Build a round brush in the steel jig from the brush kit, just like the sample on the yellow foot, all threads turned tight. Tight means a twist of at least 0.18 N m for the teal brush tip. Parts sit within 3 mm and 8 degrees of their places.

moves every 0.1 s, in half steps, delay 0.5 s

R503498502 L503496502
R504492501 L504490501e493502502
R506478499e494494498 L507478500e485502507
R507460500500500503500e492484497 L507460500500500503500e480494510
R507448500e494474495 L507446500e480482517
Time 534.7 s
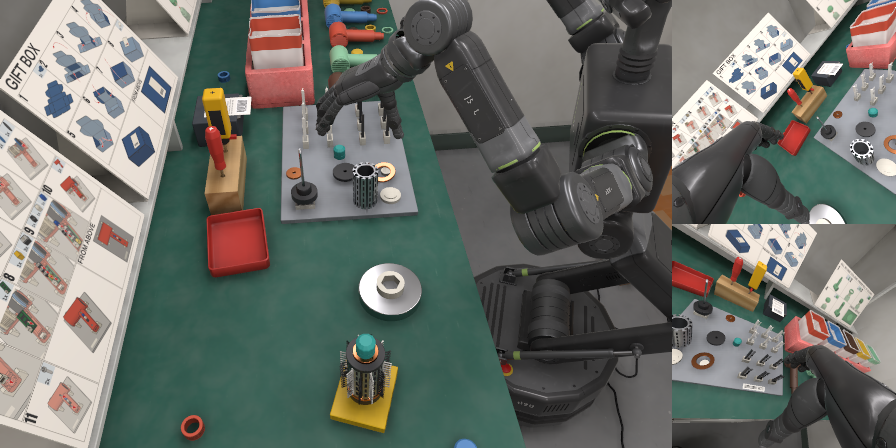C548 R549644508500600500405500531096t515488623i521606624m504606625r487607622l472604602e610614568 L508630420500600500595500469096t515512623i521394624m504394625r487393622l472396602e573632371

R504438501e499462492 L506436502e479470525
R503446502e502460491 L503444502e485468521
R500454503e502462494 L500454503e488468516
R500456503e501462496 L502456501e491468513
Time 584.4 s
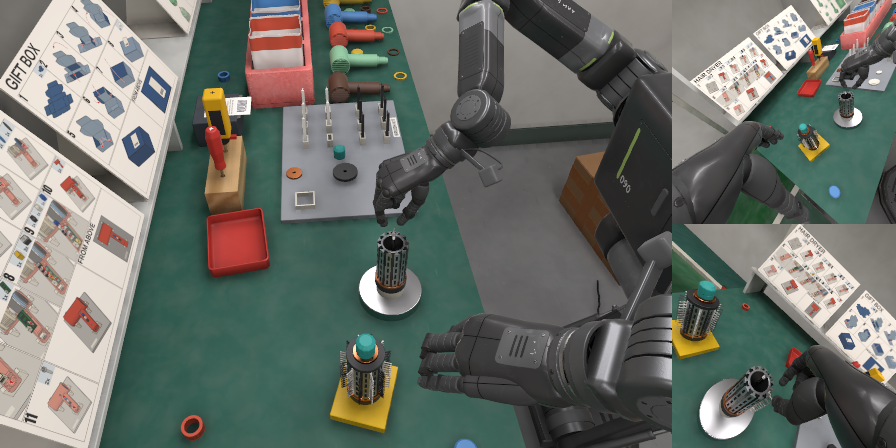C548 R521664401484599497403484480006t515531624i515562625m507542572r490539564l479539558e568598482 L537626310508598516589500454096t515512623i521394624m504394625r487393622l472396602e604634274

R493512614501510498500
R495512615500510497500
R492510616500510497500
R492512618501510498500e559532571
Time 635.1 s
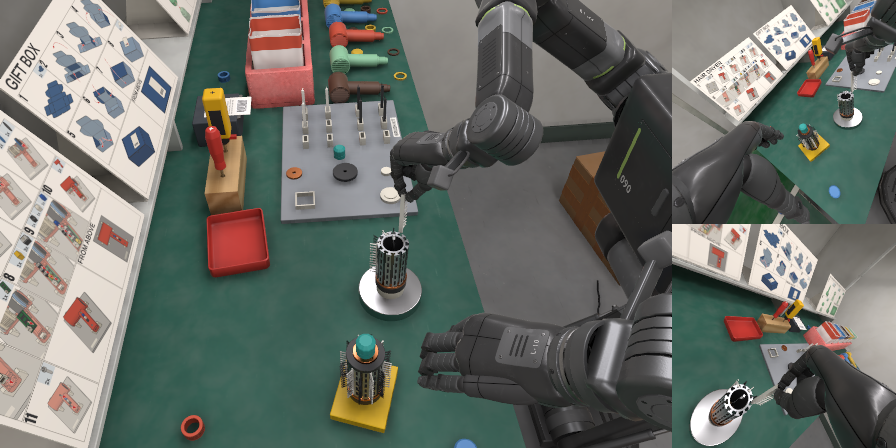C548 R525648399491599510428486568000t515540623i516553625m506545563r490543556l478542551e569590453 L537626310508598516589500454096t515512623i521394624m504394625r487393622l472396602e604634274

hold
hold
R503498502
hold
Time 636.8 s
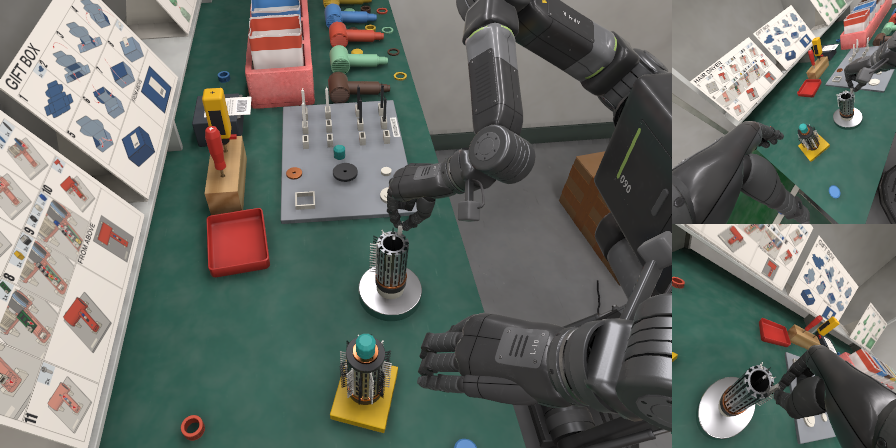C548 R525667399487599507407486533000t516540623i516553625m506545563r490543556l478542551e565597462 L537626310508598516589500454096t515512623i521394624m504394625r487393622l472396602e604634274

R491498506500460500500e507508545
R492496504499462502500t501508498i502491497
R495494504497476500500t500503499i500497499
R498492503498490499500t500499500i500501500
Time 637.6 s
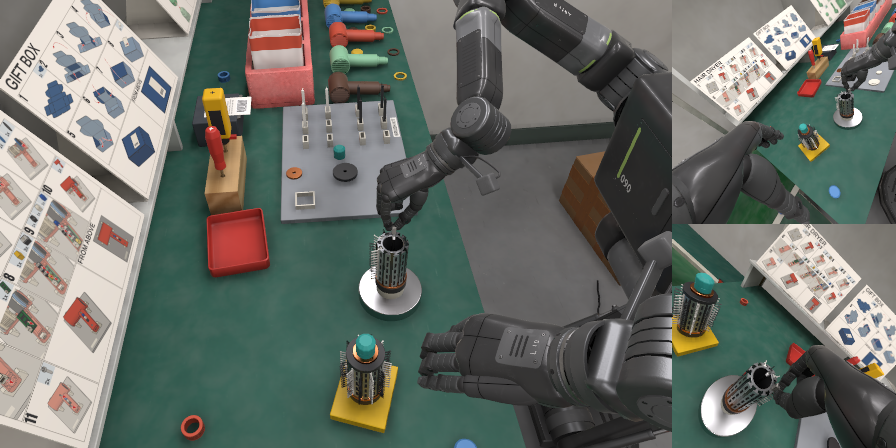C548 R521668401486599499403486481000t516540624i517553625m506545563r490543556l478542551e566600481 L537626310508598516589500454096t515512623i521394624m504394625r487393622l472396602e604633274

Rr500499502
R503498502t499496500m500499507r500498506l501498505
Rm500499504r500499504l501499504
R503490502i500501500m500499506l501499506
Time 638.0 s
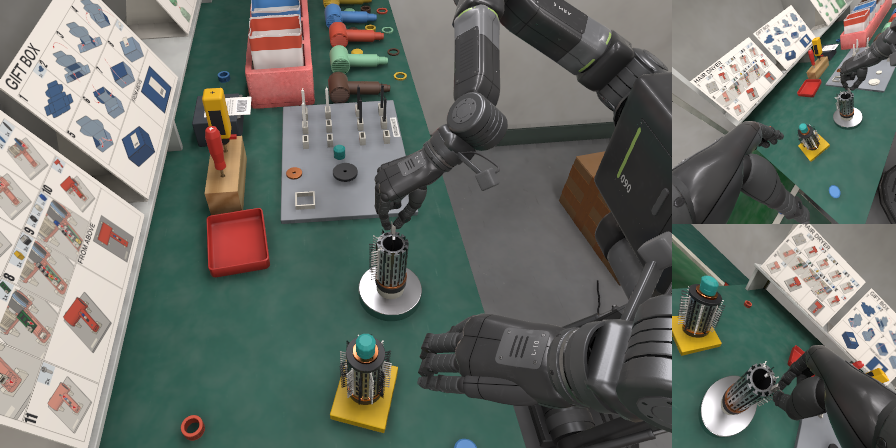C548 R520667400486599498403486479000t516537624i516555625m506545563r490543556l478542551e566601482 L537626310508598516589500454096t515512623i521394624m504394625r487393622l472396602e605634274

R503472502m500500505r500498503
R501464518500502500500m500500505r500498503l500499503
R498470546500504500500m500500502r500499503
R496486579500506500500m500500501l500500501
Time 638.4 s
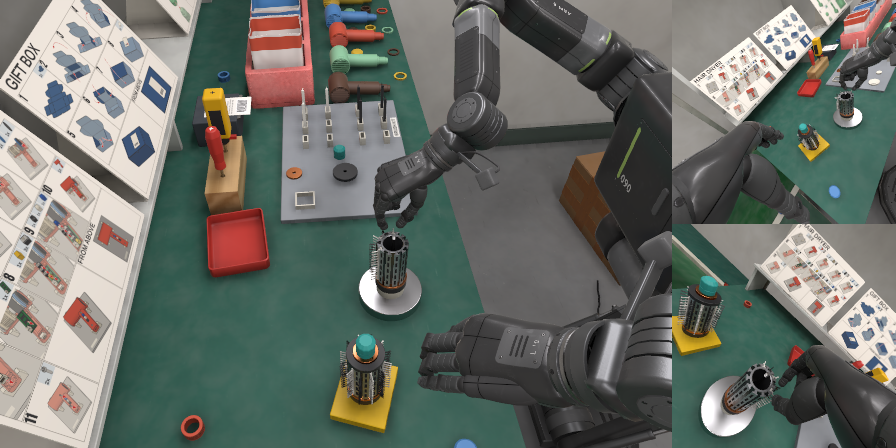C548 R520667401486599498403486479006t515532624i516561625m506544568r490541560l478540554e566601482 L537626310508598516589500454096t515512623i521394624m504394625r487393622l472396602e604634274

R494500602500506500500r500501501
R493508617498508499500r500501501e542518588
R494510620500508497500r500501501e549520588
R494508620501508498500e553524586
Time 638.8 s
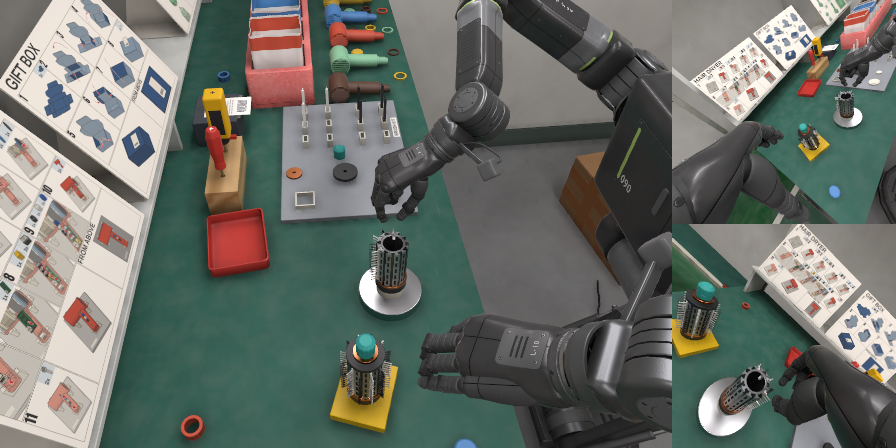C548 R520662402486599498403486480006t515532624i516562625m506543574r490539564l479539559e567599484 L537626310508598516589500454096t515512623i521394624m504394625r487393622l472396602e604633274

R495510618501508498500r500500501e554532582
R493510617501510498500e557534577
R494510620501510498500e561538572
R492510618501508498500e563538566
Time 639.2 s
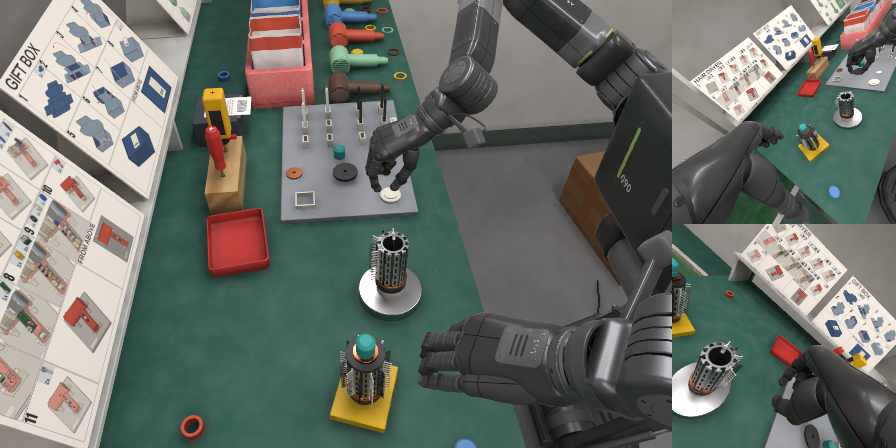C548 R519663422487599498402487484006t515531624i516562625m506543574r490540565l478539559e574601499 L537626311508598516589500454096t515512623i521394624m504394625r487393622l472396602e604634274

R493510621498508499500e565540560
R492510618498508499500
R492510618501510498500
R493510617501510498500
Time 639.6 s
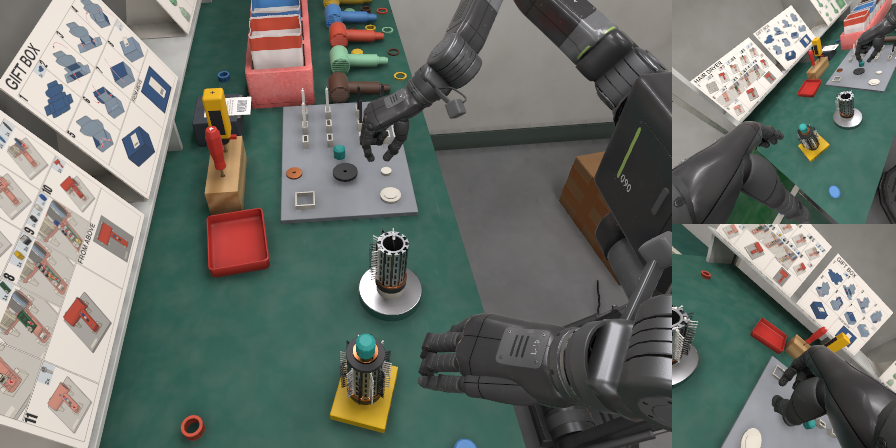C548 R517665445488599499401488490006t515531624i516562625m506543574r490540566l478539559e585607515 L537626310508598516589500454096t515512623i521394624m504394625r487393622l472396602e605634274

R493510617501508498500
R493510617500508500500
R493510617501508498500
R492510618501510498500
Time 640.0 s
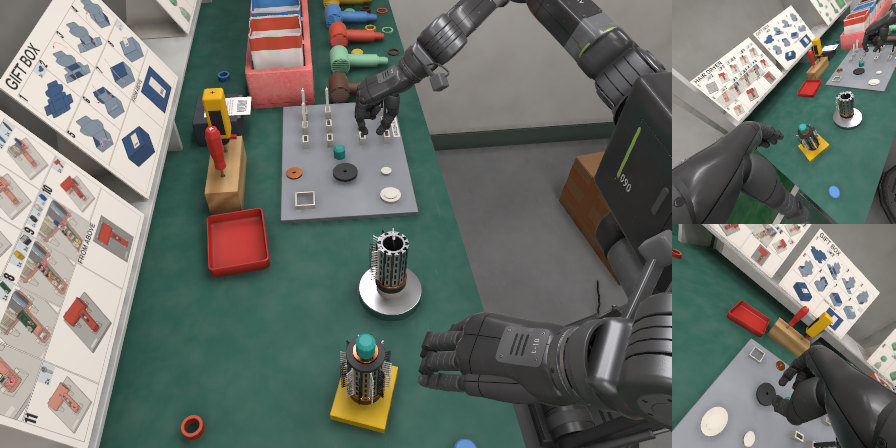C548 R515667469489599499401489496006t515531624i516562625m506543574r490540566l478539559e598615528 L537626311508598516589500454096t515512623i521394624m504394625r487393622l472396602e605634274

R492510616501510498500
R493514607500508500500
R495520588500506500500
R498528560500506500500
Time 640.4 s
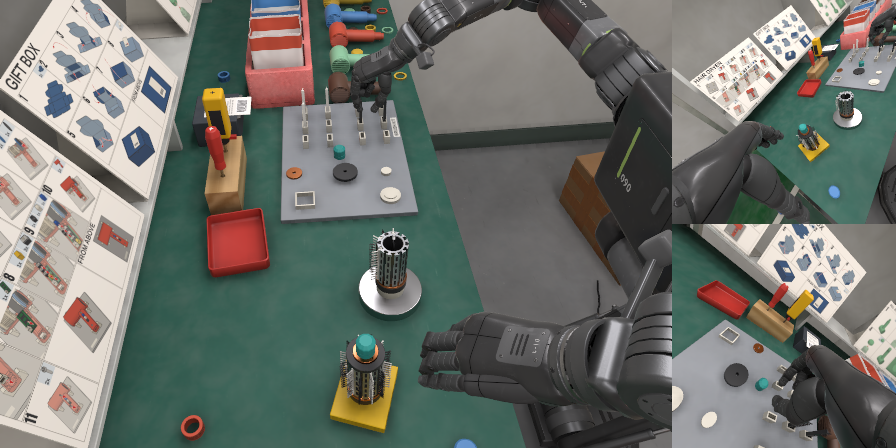C548 R514670492490599500401490501006t515531624i516562625m506543574r490540566l478539559e608624535 L537626311508598516589500454096t515512623i521394624m504394625r487393622l472396602e605634274

R499532529
R500528507
hold
hold
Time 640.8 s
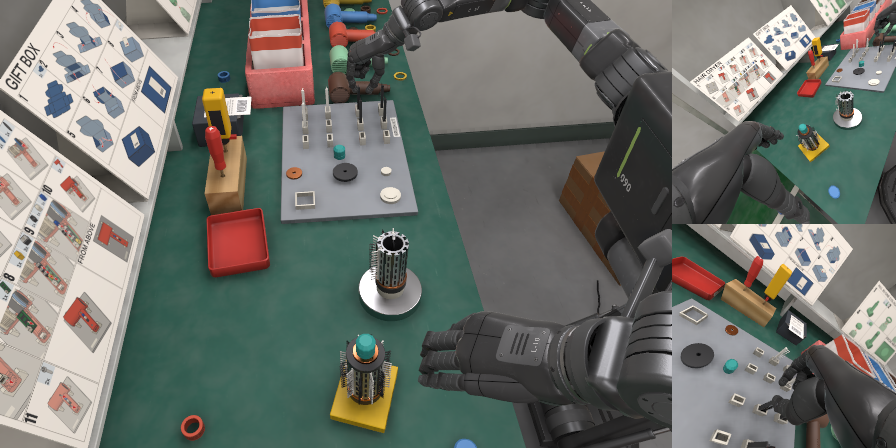C548 R512672514491600501401491507006t515531624i516562625m506543574r490540566l478539559e615630538 L537626311508598516589500454096t515512623i521394624m504394625r487393622l472396602e605634274

R501498498
hold
hold
hold
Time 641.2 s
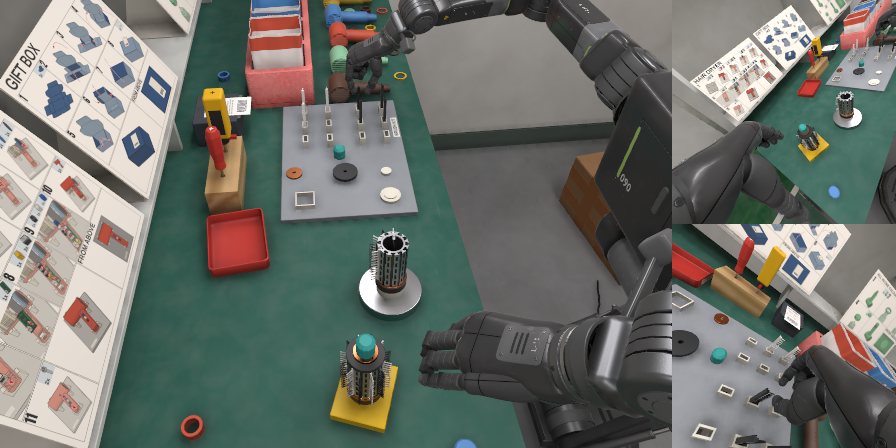C548 R512678520491600501401491509006t515531624i516562625m506543574r490540566l478539559e616632538 L537626311508598515589500454096t515512623i521394624m504394625r487393622l472396602e605634274

R500500497
hold
R500498497
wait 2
R501508498
R502518497500500497500t500501500i500497500
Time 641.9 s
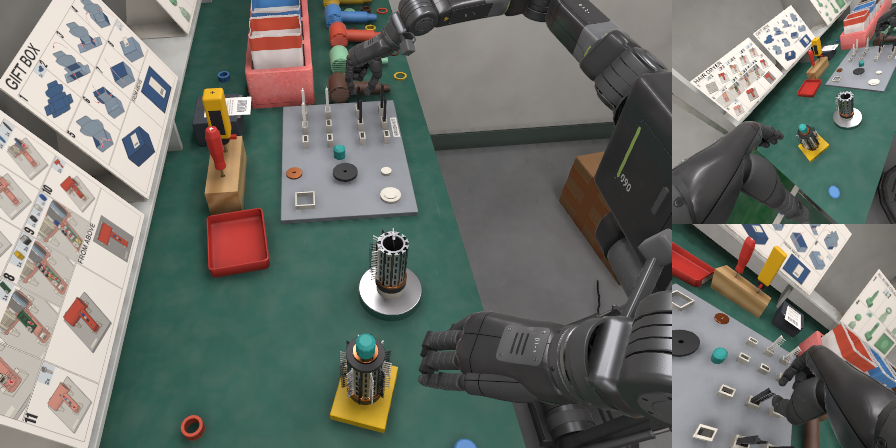C548 R512679520491600501401491509006t515531624i516562625m506543574r490540566l478539559e616632538 L537626311508598516589500454096t515512623i521394624m504394625r487393622l472396602e605634274

R502526497t500504500i500495500
R501524498i500495500
R500516500i501495500
Rt500503500i501495500
Rt500503501i501495500
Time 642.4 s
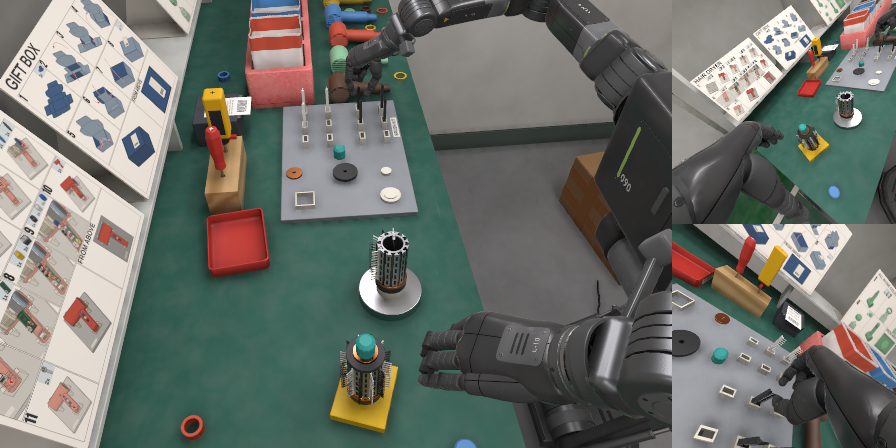C548 R512680519491600501401491509006t515531624i516562625m506543574r490540566l478539559e616632538 L537626311508598516589500454096t515512623i521394624m504394625r487393622l472396602e605634274

Rt500503501i500495500
Rt500504500
R501492498t500503499i500496499
R501480498t501509496i501493497m500500498r500500498l501500499
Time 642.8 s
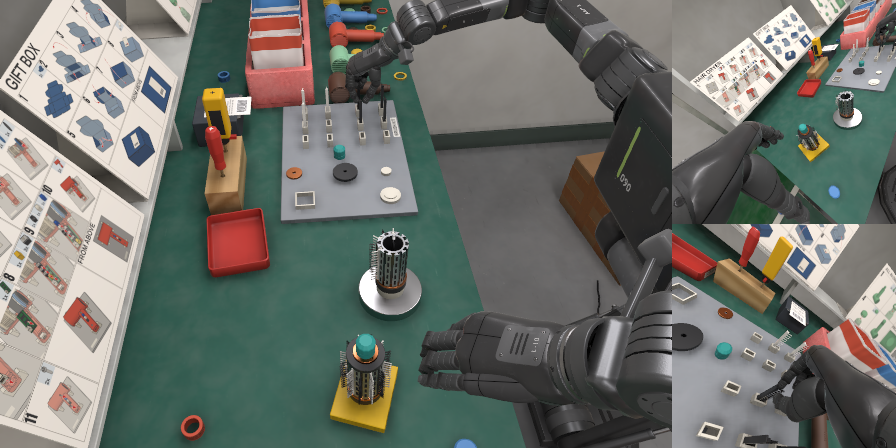C548 R512684519492600501401492509000t515535624i516556626m506543574r490540566l478539559e615633538 L537626311508598516589500454096t515512623i521394624m504394625r487393622l472396602e605634274

R501466496t501514495i502488495m500500497r500500497l501500497
R502460491500502500500i502487495m500500497
R504462471500506500500m500500497r500500497l501500497
R508468442500510500500m500500497r500500497
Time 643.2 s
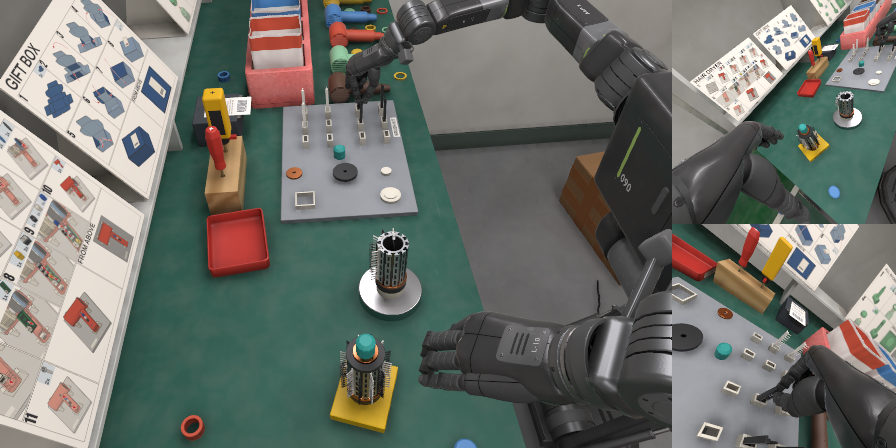C548 R512684519492600501401492509000t515537625i517552626m506543574r490540566l478539559e615633538 L537626311508598516589500454096t515512623i521394624m504394625r487393622l472396602e605634274

R510468413500514500500m500500497r500500497l500500498
R511468394500516500500m500500497r500500497l500500498e462466484
R513468385500518500500e454452478
R514468383500518500500m500500497r500501497l500501498
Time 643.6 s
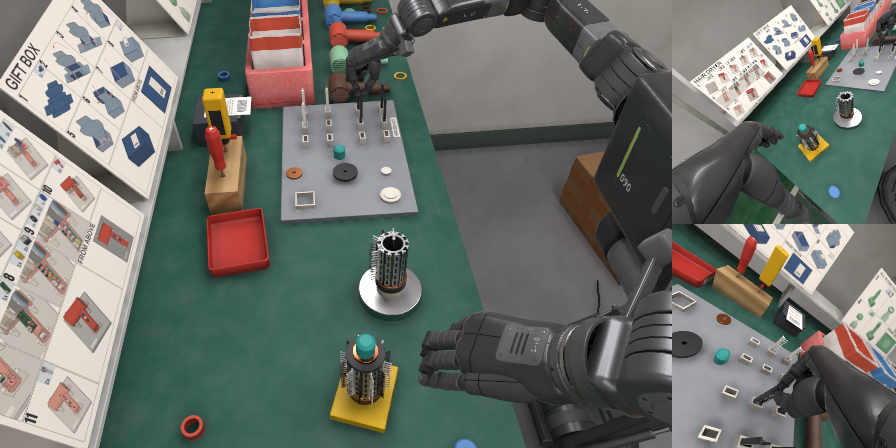C548 R512678518492600501401492510000t515539624i517552626m506544571r490540563l479539557e615632538 L537626311508598515589500454096t515512623i521394624m504394625r487393622l472396602e605634274

R515466382500520500500
R514468383500520500500
R514468383500518500500m500501498r499501499l500501499
R513468385498518499500e425436430
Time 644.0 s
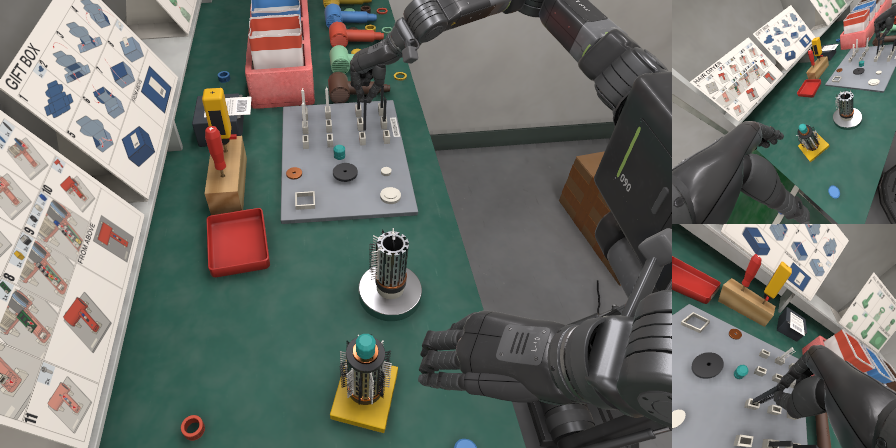C548 R514672500492600501402492520000t515538624i517551626m506544567r491540560l479539554e611628536 L537626311508598515589500454096t515512623i521394624m504394625r487393622l472396602e604634274

R514466383498518499500
R514466386501518498500r500501499l500501499
R515468385501518498500
R514468386500518500500
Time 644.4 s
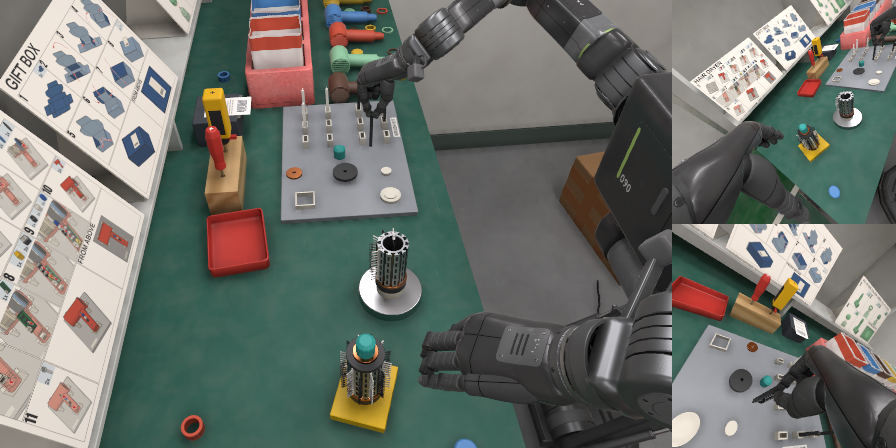C548 R516666477491600503406491532000t515538624i517551626m506544565r491541557l479540552e599618529 L537626311508598516589500454096t515512623i521394624m504394625r487393622l472396602e604634274

R514468386498518499500e449452388
R514468386498518499500
R514466386500520500500
R515466385500518500500
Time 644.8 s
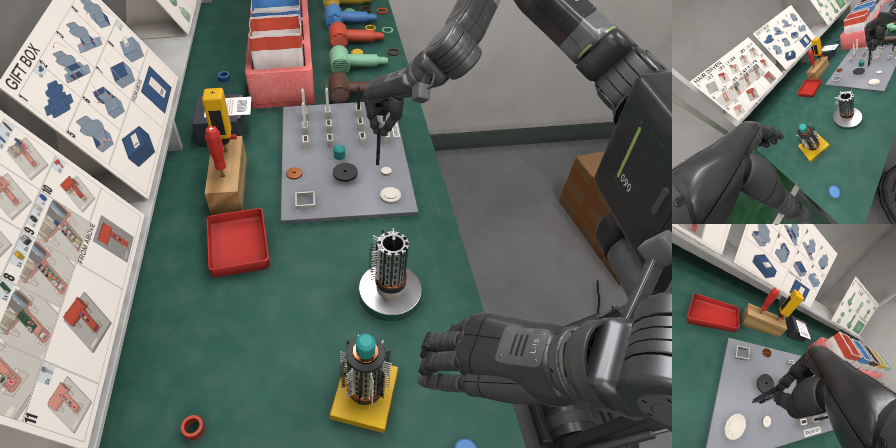C548 R519659452493600505411491545000t515538624i517551626m506545563r490542556l478542551e581603509 L537626310508598516589500454096t515512623i521394624m504394625r487393622l472396602e605633274

R515468389500518500500
R514470393499518502500
R513474408499516502500
R510478426500512500500
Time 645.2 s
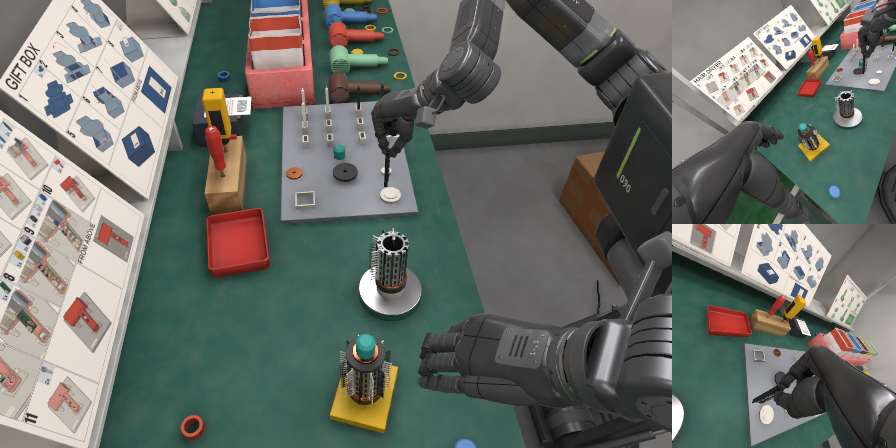C548 R521653431493600505417492555000t515538624i517551626m506545563r490542556l478542551e573596492 L537626310508598516589500454096t515512623i521394624m504394625r487393622l472396602e604634274

R508484449498508499500
R507492470
R504498488499502502500
R504502495
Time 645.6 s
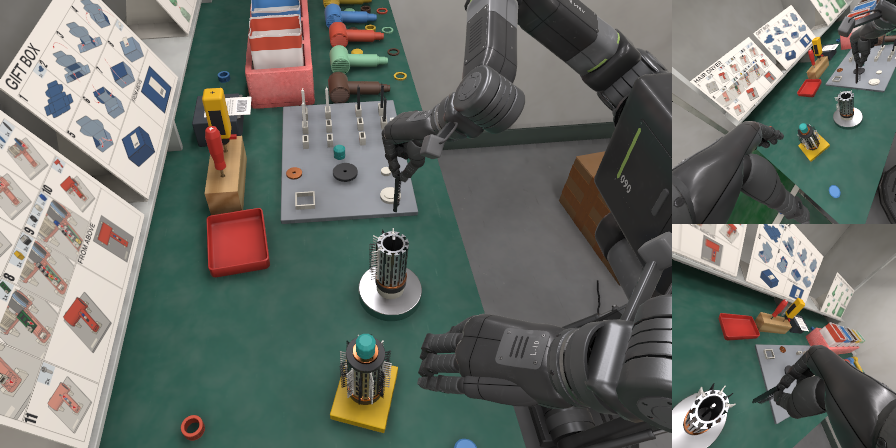C548 R524647409494600506425491565000t515538624i517551626m506545563r490542556l478542551e568592468 L537626310508598516589500454096t515512623i521394624m504394625r487393622l472396602e604634274

R501506498
R502508501
R502506501
hold
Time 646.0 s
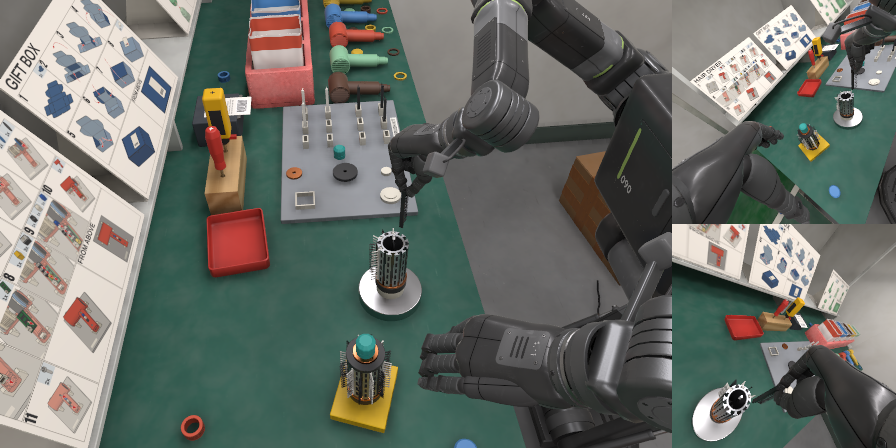C548 R525645399495600506428492569000t515538624i517551626m506545563r490542556l478542551e568592456 L537626310508598516589500454096t515512623i521394624m504394625r487393622l472396602e604634274

hold
hold
Rt502513495r500501500
R502498504
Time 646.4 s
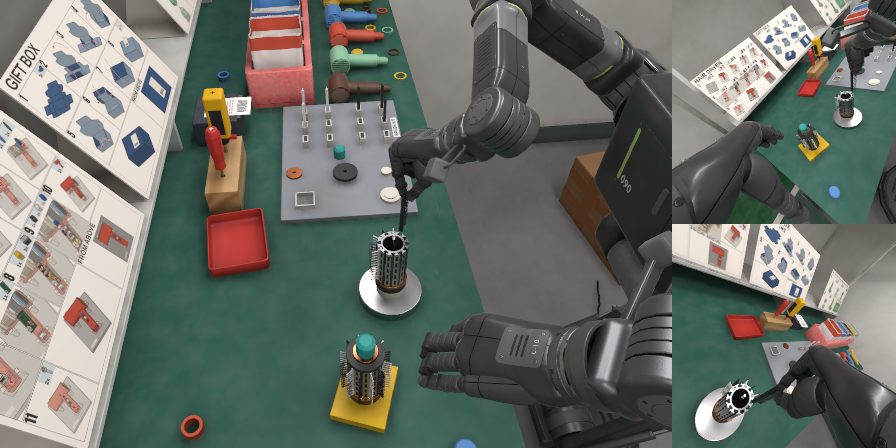C548 R525647399494600506428491569000t515538624i517551626m506545563r490542556l478542551e567592454 L537626310508598516589500454096t515512623i521394624m504394625r487393622l472396602e604634274

R504498505
hold
R504498505
hold
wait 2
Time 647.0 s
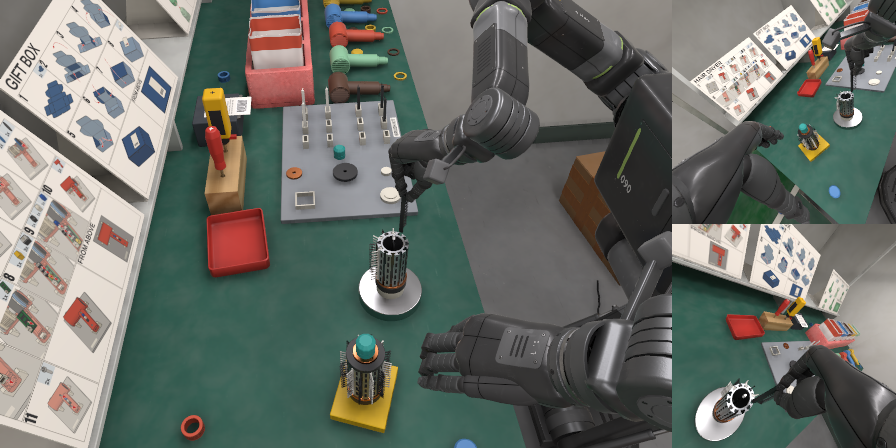C548 R525647399494600506428491569000t515539624i517552626m506545563r490543556l478542551e567592454 L537626310508598516589500454096t515512623i521394624m504394625r487393622l472396602e604634274

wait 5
R500500503
R499504504
R499508504
R502508504
R503508502
R503508502
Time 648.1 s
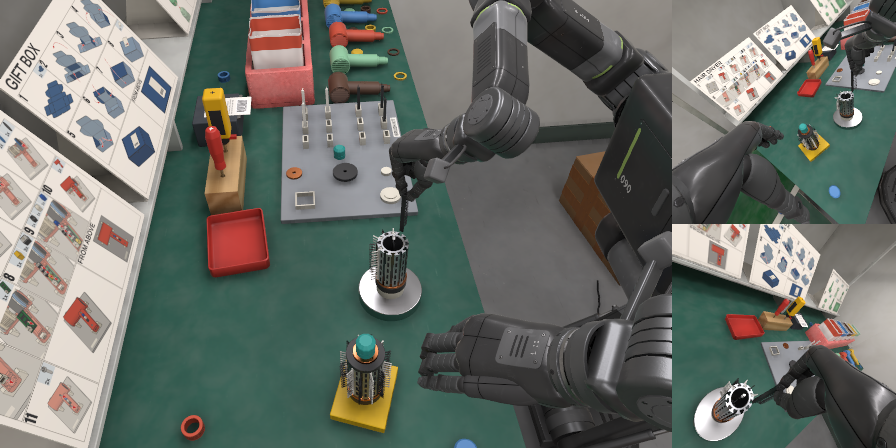C548 R525647399494600506428491569000t515539624i517551626m506545563r490543556l478542551e567592455 L537626310508598516589500454096t515512623i521394624m504394625r487393622l472396602e604634274

R502508501
R500508503
hold
R503500502499500502500
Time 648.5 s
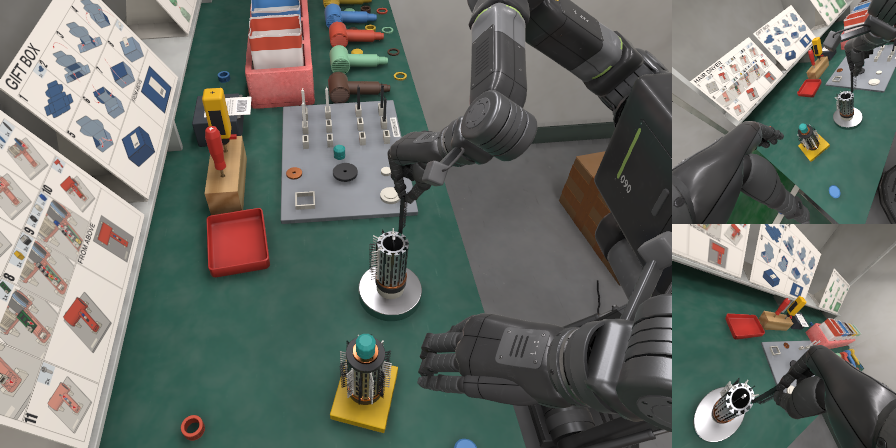C548 R525648399494600506428491569000t515539624i517551626m506545563r490543556l478542551e567593455 L537626310508598516589500454096t515512623i521394624m504394625r487393622l472396602e604634274

R503498502
hold
hold
R502522504500486500500
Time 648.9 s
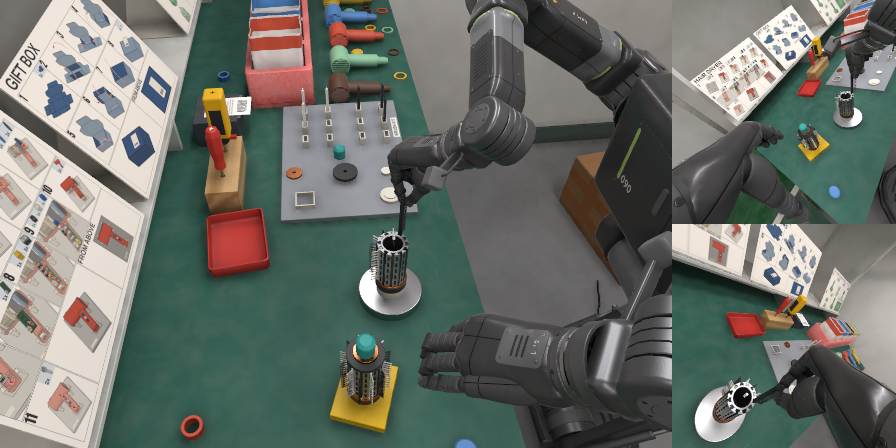C548 R525650399494600506428491569000t515539624i517551626m506545563r490543556l478542551e566594455 L537626310508598516589500454096t515512623i521394624m504394625r487393622l472396602e604634274

R500548503500470500500
R499564504500460500500
R499562504500458500500e489518532
R502552504500458500500
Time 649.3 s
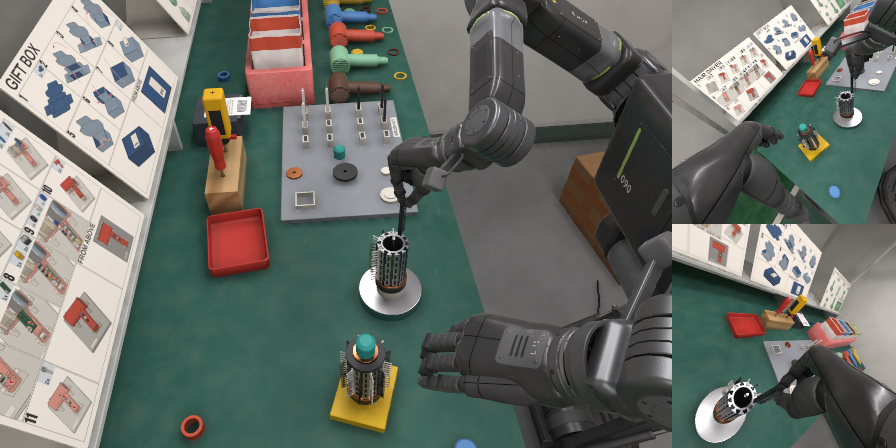C548 R525651399493600506428491569000t515539624i517551626m506545563r490543556l478542551e566594455 L537626310508598516589500454096t515512623i521394624m504394625r487393622l472396602e604634274

R503538502500460500500
R499524504500460500500
R495512506499460502500
R492502507499462502500
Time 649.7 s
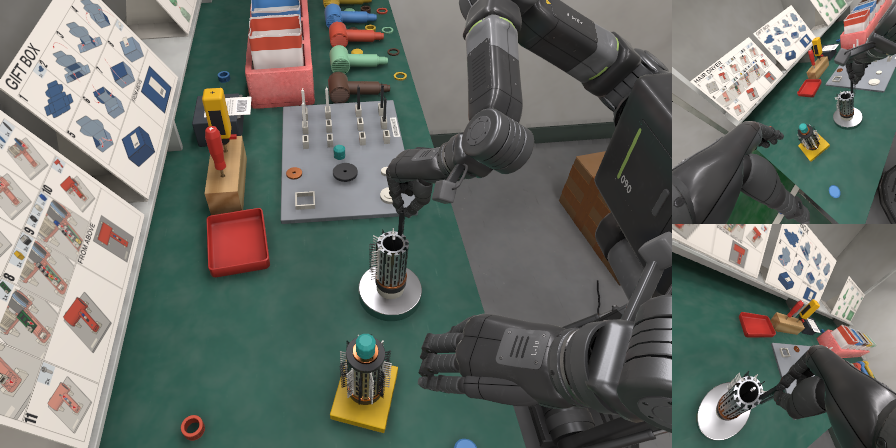C548 R524659399493600505418491557000t515539624i517552626m506545563r490543556l478542551e564597459 L537626310508598516589500454096t515512623i521394624m504394625r487393622l472396602e604634274

R492502507500462500500
R491500506500462500500
R491498506498460499500
R489498504498460499500
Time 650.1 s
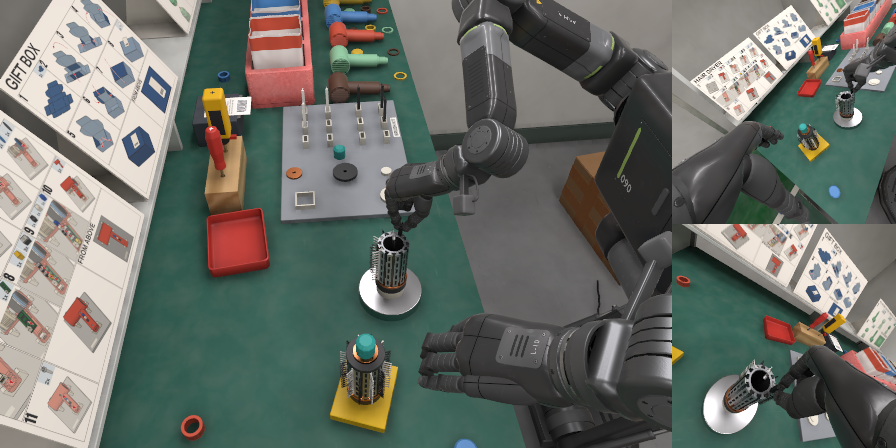C548 R524667399492600503406491532000t515539624i517552626m506545563r490543556l478542551e563599466 L537626310508598516589500454096t515512623i521394624m504394625r487393622l472396602e604633274

R492498504500464500500t501509497i502490496
R495496504499478502500t500503499i500497499
R499494502t500499500i500501500
R502492501t500499500i500501500
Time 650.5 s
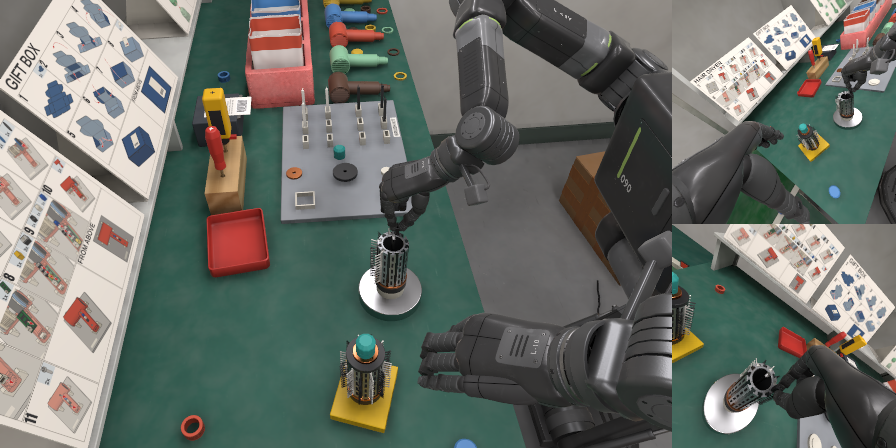C548 R522668400491600501401491506000t516539624i517552626m506545563r490543556l478542551e564601475 L537626310508598516589500454096t515512623i521394624m504394625r487393622l472396602e604633274

R502494501500500500500t500498500i500502500
Rt500498500i500502500
Rt500495500i499507500m500500502r500499501l500499501
Rt500494500i499508500m500499505r500497503l500500503
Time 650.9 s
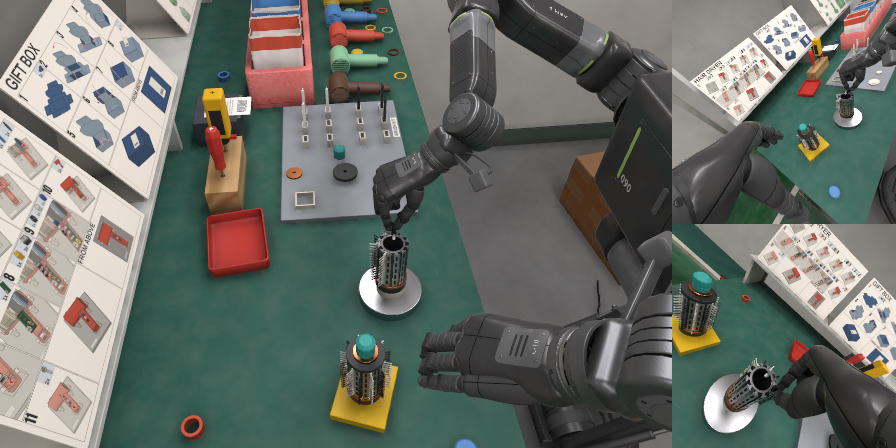C548 R520668401491600499402491483000t516538624i516552626m506545563r490543556l478542551e564604482 L537626310508598516589500454096t515512623i521394624m504394625r487393622l472396602e604633274

Rt500497500m500499504r500498506l500499504
Rm500498505l501498506
R503488502m500498504r500500503
R503472502m500499504r500500502l500500502
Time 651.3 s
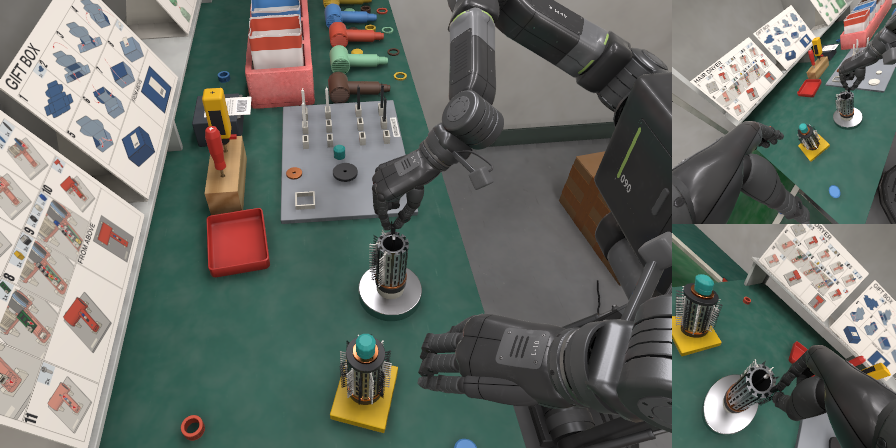C548 R520667400491600498402491482000t516536624i516554626m506545563r490543556l478542551e565604482 L537626310508598516589500454096t515512623i521394624m504394625r487393622l472396602e605633274

R496464519r500500502l500500502
R486470549500502500500m500501502r500500502
R474486580500506500500r500500502
R466500604500508500500m500501502r500500502e528514573
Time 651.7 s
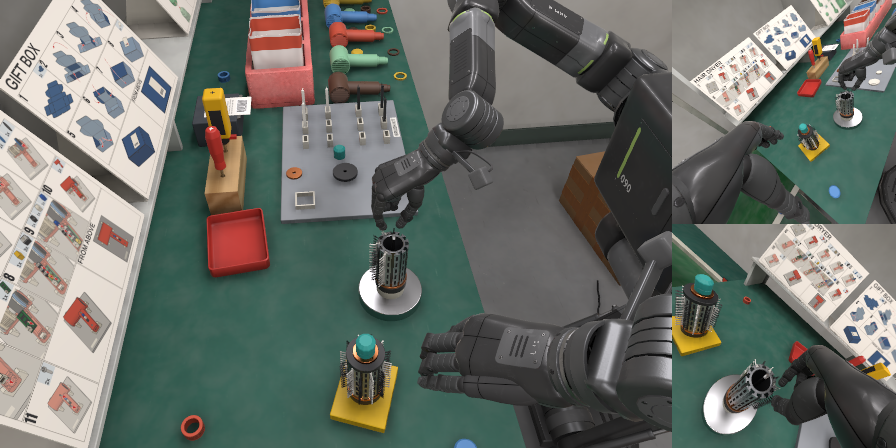C548 R520667400491600498402491482006t515531624i516562626m507543568r490540561l478541555e565604482 L537626310508598516589500454096t515512623i521394624m504394625r487393622l472396602e605633274

R460508615500508500500e531520575
R459508619500506500500l500499500e536524576
R459508616500506500500e535526570
R460510615500508500500e535526563
